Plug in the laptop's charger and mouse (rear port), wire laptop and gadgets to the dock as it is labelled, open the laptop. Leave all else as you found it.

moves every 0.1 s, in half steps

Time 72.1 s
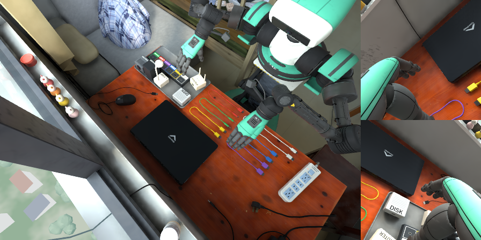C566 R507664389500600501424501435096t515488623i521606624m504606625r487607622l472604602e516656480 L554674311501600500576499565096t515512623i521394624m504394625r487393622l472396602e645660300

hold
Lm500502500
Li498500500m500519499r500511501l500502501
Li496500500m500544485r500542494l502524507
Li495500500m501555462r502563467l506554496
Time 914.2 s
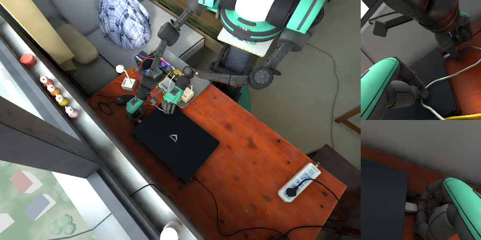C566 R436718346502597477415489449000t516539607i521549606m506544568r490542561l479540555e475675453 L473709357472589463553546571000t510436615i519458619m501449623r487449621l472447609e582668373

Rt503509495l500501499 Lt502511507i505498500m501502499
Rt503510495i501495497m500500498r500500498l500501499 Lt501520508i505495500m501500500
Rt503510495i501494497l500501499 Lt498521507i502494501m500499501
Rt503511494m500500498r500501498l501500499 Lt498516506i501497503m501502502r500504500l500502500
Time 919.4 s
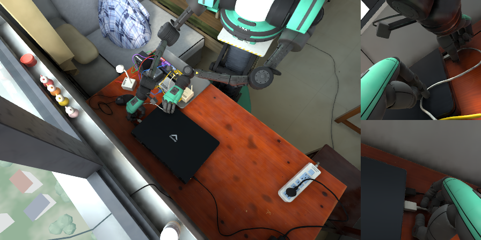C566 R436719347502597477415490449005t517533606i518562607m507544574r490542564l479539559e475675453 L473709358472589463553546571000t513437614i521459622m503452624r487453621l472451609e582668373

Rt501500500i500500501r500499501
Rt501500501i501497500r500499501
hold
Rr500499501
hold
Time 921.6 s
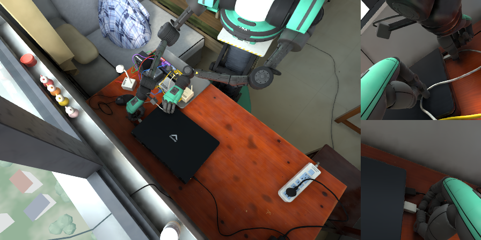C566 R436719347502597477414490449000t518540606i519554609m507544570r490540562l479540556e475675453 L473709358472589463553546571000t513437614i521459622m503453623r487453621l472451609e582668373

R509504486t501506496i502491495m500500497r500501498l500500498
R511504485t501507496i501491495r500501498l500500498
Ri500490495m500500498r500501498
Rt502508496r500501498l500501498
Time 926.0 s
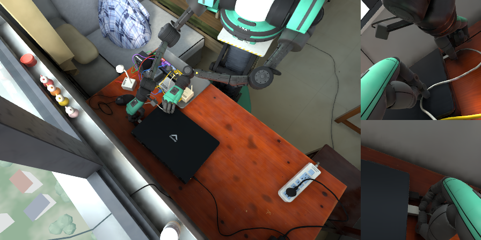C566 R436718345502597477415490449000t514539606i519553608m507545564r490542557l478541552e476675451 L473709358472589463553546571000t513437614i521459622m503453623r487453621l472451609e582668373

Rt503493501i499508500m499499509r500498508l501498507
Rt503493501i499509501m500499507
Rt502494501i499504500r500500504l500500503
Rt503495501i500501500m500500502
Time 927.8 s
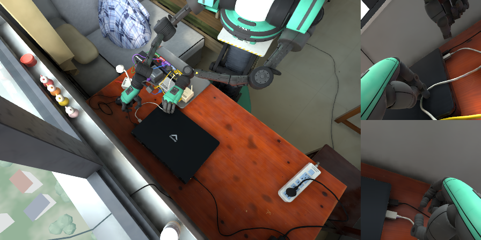C566 R434700352501597477415489449005t518533606i518561608m506544574r490540566l478539559e470671458 L473709358472589463552546571000t513436614i521459622m503453623r487453621l472451609e582667373

R491428543t499500500
R491428541
R492442533
R493460523
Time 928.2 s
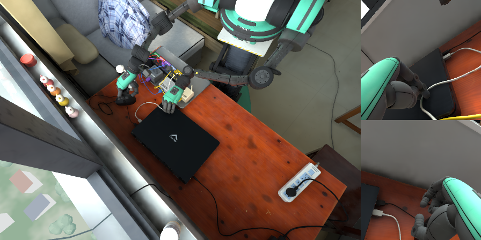C566 R433685361501597477415489449005t518533607i518561608m506544574r490540566l478539559e466667465 L473709358472589463552546571000t513436614i521459622m503453623r487453621l472451609e582667373

R495482511
hold
hold
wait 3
R493504496
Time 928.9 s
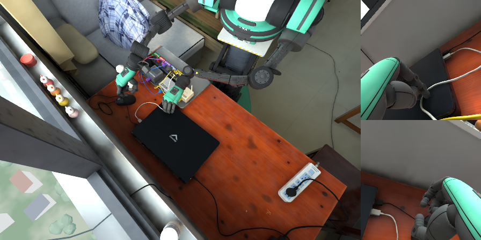C566 R433683362502597477415490449005t518533607i518561608m506544574r490540566l478539559e465666466 L473709358472589463552546571000t513436614i521459622m503453623r487453621l472451609e582667373

hold
hold
hold
L500532494
L498524493
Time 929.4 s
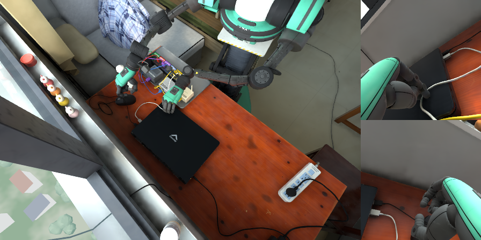C566 R432683362502597477415490449005t518533607i518561608m506544574r490540566l478539559e465666466 L473709358472589464553546572000t513436614i521459622m503453623r487453621l472451609e582667373

R497506497 L497516495
L499508497m502513493
L494508505
L488508513
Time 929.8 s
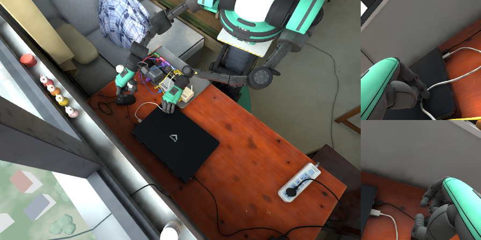C566 R432684362502597477415490449005t518533607i518561608m506544574r490540566l478539559e465666466 L472709357473590464553545572000t513436614i520460621m504454623r487453621l472451609e581667374

L484508524
L482508532
L479508540e476496524
L479506542
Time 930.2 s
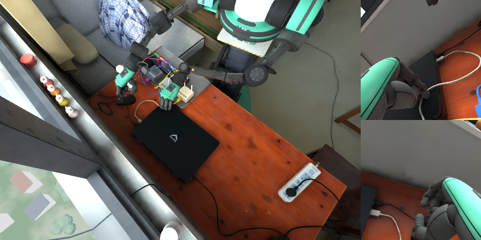C566 R432684362502597477415490449005t518533607i518561608m506544574r490540566l478539559e465666466 L468709363474589464553545572000t514436613i521459622m504453624r487453621l472451609e577667378

L478506537
L479506533
L483506526
L488506519
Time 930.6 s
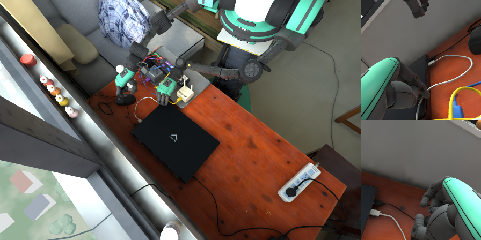C566 R432684362502597478415490449005t518533607i518561608m506544574r490540566l478539559e465666466 L464709370474589464553545572000t514436613i521459622m504453624r487453621l472451609e572666383

L493504508
hold
hold
hold
L500484500t508478481i496521486
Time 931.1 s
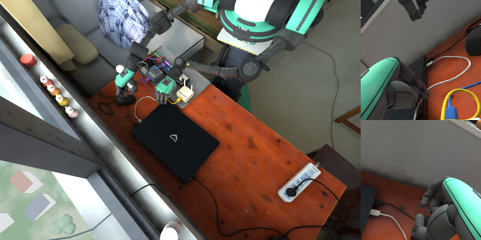C566 R432684362502597478415490449005t518533607i518561608m506544574r490540566l478539559e465666466 L463709371474589464553545572000t514436613i521459622m504453624r487453621l472451609e571666384

L501462496t506490492i498511493m501506496r500496501l500496500
L509438486t503513506i500494501m500493500r500490500l499491501e507478471
L518428476t501530511i501483504m499488502r500485501l499489500e514464456
L525426468t501531511i502481504m499486502r500491499l500490500e519454447
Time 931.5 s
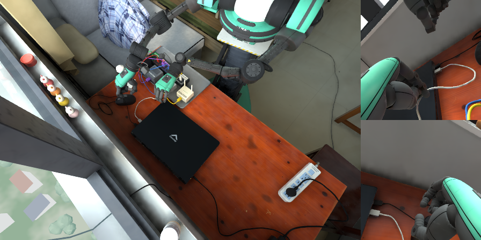C566 R432684362502597477415490449005t518533607i518561608m506544574r490540566l478539559e465666466 L465698368474590464553544572000t513437613i521457621m503451623r487444622l471443610e573662378

L527428467i502481504r500495500l501493499e520450448
L523442472i502482505l501496500e517454457
L517458480r500499500e513466473
L509478490t501530512i503481506
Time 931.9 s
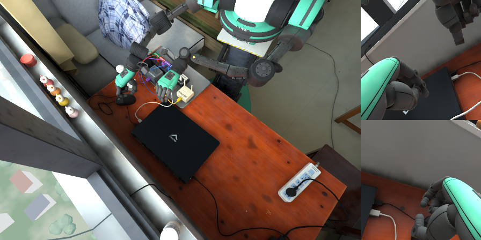C566 R432684362502597478415490449005t518533607i518561608m506544574r490540566l478539559e465666466 L470685362474590464553544572000t513439613i521457619m503445623r487439622l472436609e577653369

Li503481505
Lt500531513
Lt499527510i503486503
Li503486504
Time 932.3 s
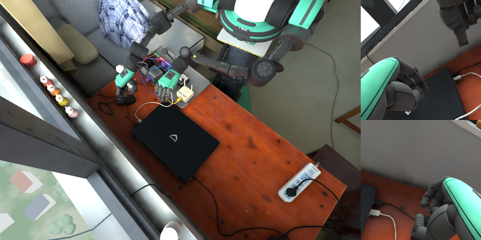C566 R432684362502597478415490449005t518533607i518561608m506544574r490540566l478539559e465666466 L470684362474590464553544572000t512450620i523446622m503441625r487438621l472436609e577652369

Li502491503m502498501
Li499498501
Lt501501500i498500501m501500500
L500502500
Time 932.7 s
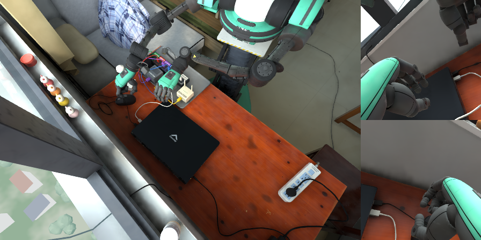C566 R432684362502597478415490449005t518533607i518561608m506544574r490540566l478539559e465666466 L470684362474590464553544572016t513469625i524437625m504439625r487438621l472436609e577652369

Lt501499499i498501500
hold
Lt501500499i499501500
Rt504502501i499503502m500500501 Lt501500500
Rt524513502i498521509m499502517r500499507l501500501
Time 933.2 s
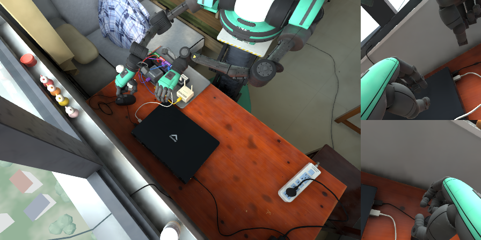C566 R432684362502597478415490449005t518533607i518562608m506544574r490540566l478539559e465666466 L470685362474590464553544572015t514468624i522438625m504439625r487438621l472436609e577652369

Rt541530495i499551508m498527544r499507532l500499513 Li499501500
Rt542545482i505565495m497579544r495547553l493522540 Lt501499500
Rt522552470i510557481m499599514r493592533l482563538
Rt498545469i508527485m500581482r494591501l481582509
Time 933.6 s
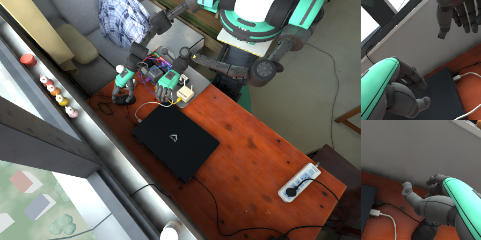C566 R432684362502597478415490449031t568576593i521630609m503615625r486585622l473561601e465666466 L470685362474590464553544572014t515468625i521439625m504439625r487438621l472436609e577652369

Rt488528481i505509492l485558489
Rt491511492i502500500m501510491r500517488l496518491
Rt498497505i502494506m500477516r501494504l499501499
Rt494488514i502484513m501420518r503446518l503477512
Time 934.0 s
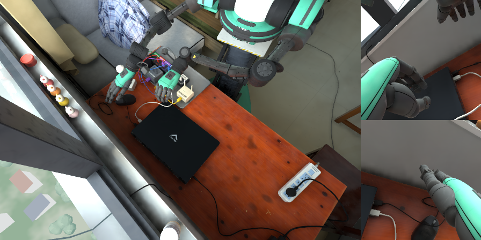C566 R432684362502597478415490449025t557602575i527637603m504646609r483637605l459615593e465666466 L470685362474590464553544572014t515468625i521439625m504439625r487438621l472436609e577652369

Rt486482517i503479515m501394479r506405491l513437505
Rt477481513i502479513m501420441r506414451l518424472
Rt481487508r504455443l514448455
Rt490493503i500492504m500497474l507485461
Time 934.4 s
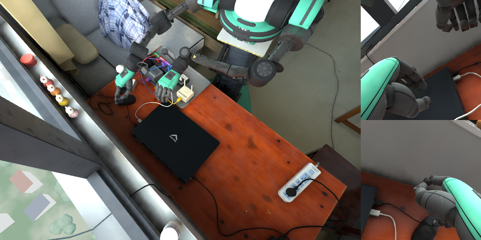C566 R432684362502597478415490449000t536582594i529613620m505539571r490536572l476537573e465666466 L470685362474590464553544572014t515468625i521439625m504439625r487438621l472436609e577652369

Rt498497501m500501493l503500485
Rt500498500r500501494l501501495
Rl501500496 Lt500501500i500498501
Rt500499500 Lt500511502i500487503m500507494r501504497l500501500
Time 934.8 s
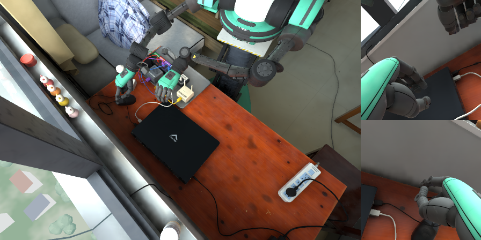C566 R432684362502597478415490449000t533578595i529610622m505540564r490537560l478537556e465666466 L470685362474590464553544572014t515468625i521438625m504439625r487438621l472436609e577652369

Rt499500500l500500498 Lt500526502i498471502m501518476r502518484l504512494
Lt500537499i495463498m502517460r503523465l507522478
Lt500534497i495470496m502509462r502517456l507523461
Lm501500475r501505466l503510461
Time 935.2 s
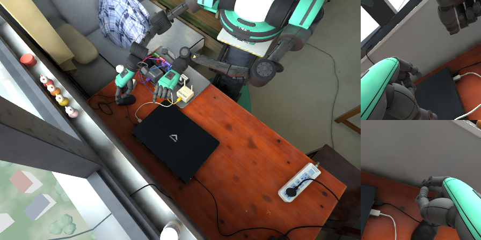C566 R432684362502597478415490449000t532578595i529610622m505540564r490538559l478537555e465666466 L470685362474590464553544572059t515503625i517400626m506458586r490462586l479459587e577652369

Lm500499489r500499483l500502474
Ll500500491
Lm500500498r500498496l500500496
hold
